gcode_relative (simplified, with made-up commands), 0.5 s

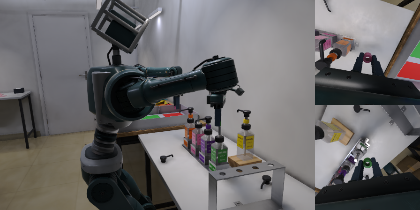R 406 -186 244, -1 -1 -100, -60 -80 1, 24. L 390 268 219, 1 1 -100, 0 100 1, 24. Base. Camera -68 -1010 524, 25 94 -21, 96 -26 -4

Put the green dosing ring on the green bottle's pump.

T1 G91 G1 X21.6 Y22.7 Z15.4 A0.4 B-0.1 C0.0 S0.9
T2 G91 G1 X23.2 Y-119.3 Z49.8 A-0.2 B-0.1 C0.1 S0.0
